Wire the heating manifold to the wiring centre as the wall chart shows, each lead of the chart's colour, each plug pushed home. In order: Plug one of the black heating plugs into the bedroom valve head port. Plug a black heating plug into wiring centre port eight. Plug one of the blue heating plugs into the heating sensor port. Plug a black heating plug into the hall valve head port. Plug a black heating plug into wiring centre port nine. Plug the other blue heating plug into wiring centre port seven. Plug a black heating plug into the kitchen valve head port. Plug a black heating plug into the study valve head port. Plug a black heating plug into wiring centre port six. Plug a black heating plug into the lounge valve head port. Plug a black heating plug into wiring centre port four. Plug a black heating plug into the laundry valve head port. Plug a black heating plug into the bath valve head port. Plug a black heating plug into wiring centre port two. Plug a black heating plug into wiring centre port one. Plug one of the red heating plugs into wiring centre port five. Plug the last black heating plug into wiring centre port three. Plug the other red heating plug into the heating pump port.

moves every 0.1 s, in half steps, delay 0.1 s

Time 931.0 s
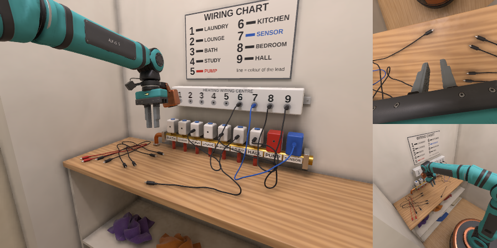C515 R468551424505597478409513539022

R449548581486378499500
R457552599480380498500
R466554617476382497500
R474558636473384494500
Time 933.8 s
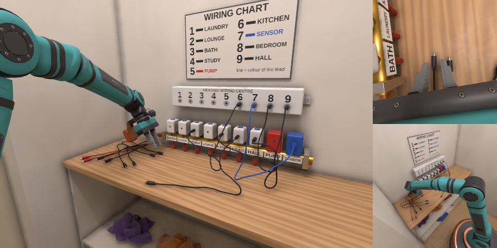C515 R466586466545588484455507411022

R509536504
R504524501
hold
hold
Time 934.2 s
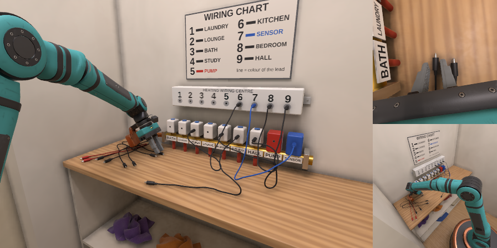C515 R467591467545588484455507411022

hold
hold
R500498498500500500478
hold
hold
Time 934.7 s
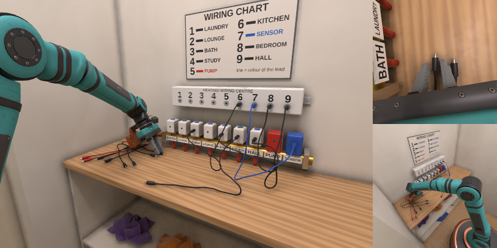C515 R468592467545588484455507411021

hold
R500494498
R501476496500496500500
R500450492500492500500
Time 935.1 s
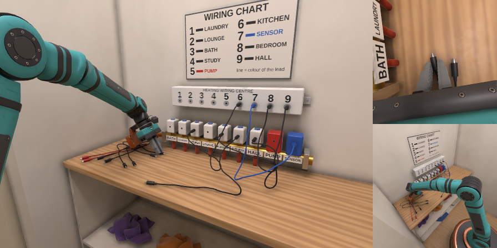C515 R468592467545588484455507411012

R503412474498472502500
R508382453491450502500
R526364434483424503500
R544362423473408503500
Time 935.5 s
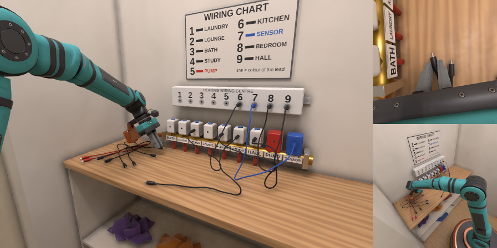C515 R468585466546588486461506408012

R571378421465398499500
R594398419460394496500
R617426420457392489500
R632450423457392483500
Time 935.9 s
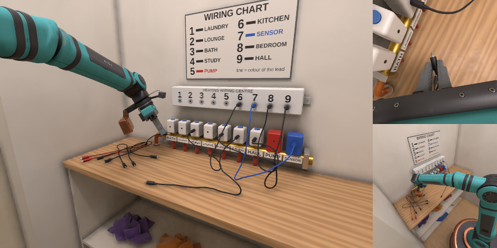C515 R476564453548587498514490401012

R647476430458394475500
R656498444461398472500
R648514473469412471500
R631528500477430475500
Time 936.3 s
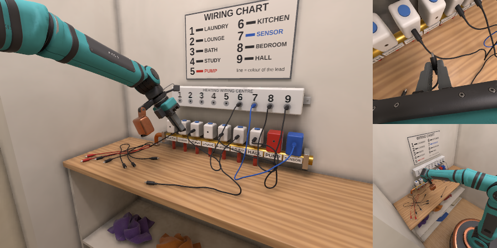C515 R494558444554584507557470423012

R599530525486454481500
R566528534492474488500
R537516530
hold
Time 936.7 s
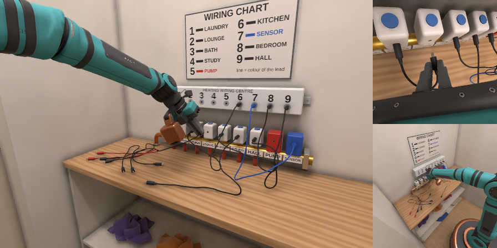C515 R514562444559579518576454453012

R507502507
hold
R500498500
hold
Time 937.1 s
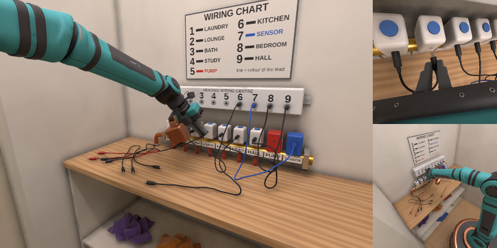C515 R517564446560578519576453455012

hold
R498498500500498500500
hold
hold
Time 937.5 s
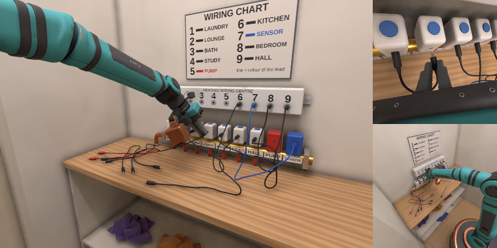C515 R517564446560578519576453455012

hold
R500496500
R502496502
R505498507502500498500
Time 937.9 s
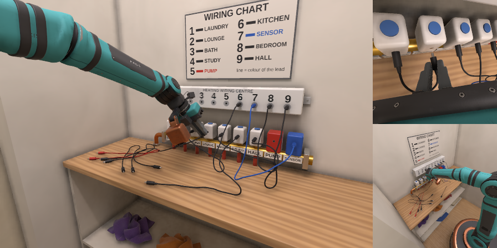C515 R517564446559578519576453456012

R506498509
R506498511
R506498511
R506498511
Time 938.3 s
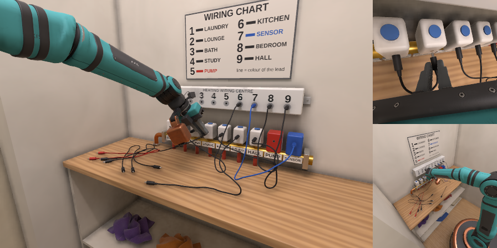C515 R517564447560578520576453455012

R506498511
R508498512
R507498514
R509498514
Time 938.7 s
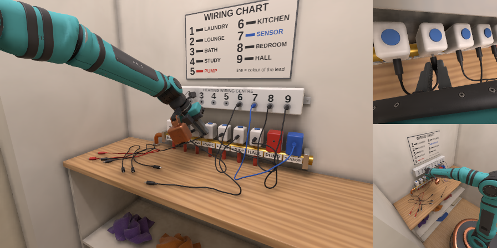C515 R518564449560578519576453455012

hold
R506498509
R502498502
R500498500
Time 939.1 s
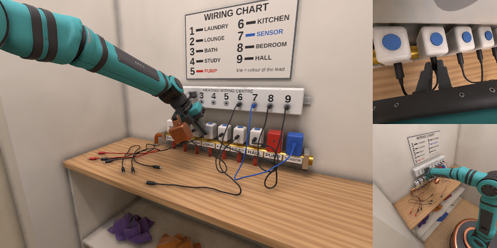C515 R519564450559578519576453455012

hold
hold
hold
hold
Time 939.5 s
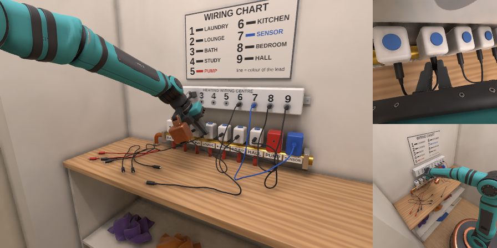C515 R519564450560578519576453455012

R498496498500500500500
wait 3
R498498498500500500510
hold
hold
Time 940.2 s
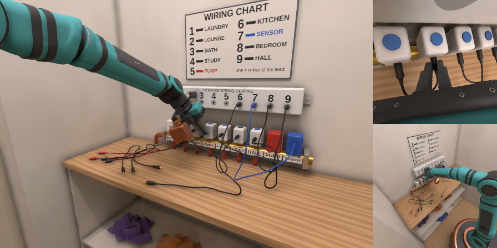C515 R519564450560578519576453455015

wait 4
R498496500
hold
R496496499502498498500
hold
hold
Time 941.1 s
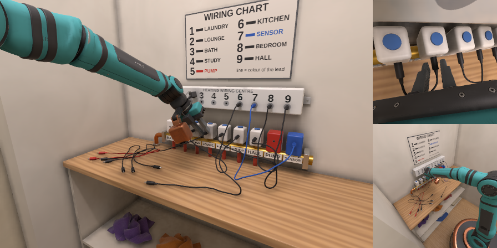C515 R519564450560578519576453455022

hold
R498498500500500500500
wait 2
R491490486500504500500
R480480467500510502500
R463472439499534504500
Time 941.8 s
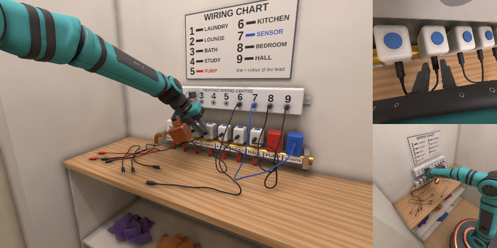C515 R518564450560578520576453455022

R446466415500566508500
R436470405500596510500
R432472406501616513500
R434478413501626515500
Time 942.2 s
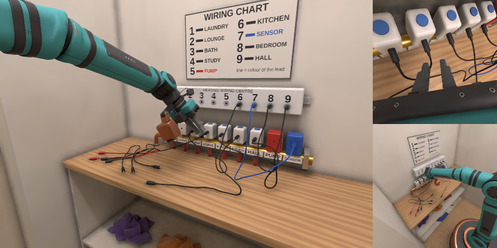C515 R512560440560580505564456437022

R437484420503630515500
R440486422505632513500
R440488424508632512500
R442488427510632510500
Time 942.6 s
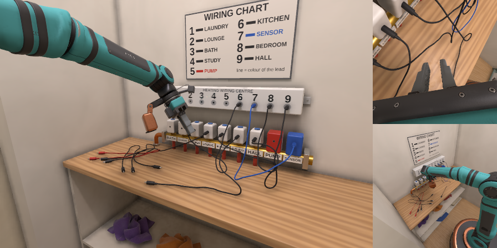C515 R504558429549584475523460411022

R441488429510630510500
R443488431513630509500
R442488433513630507500
R444488433514630503500
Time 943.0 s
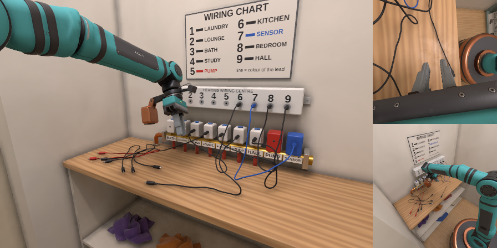C515 R494556417516588456456466417022

R444490435514630501500
R446492436515630497500
R445494438515630495500
R447492438514628493500
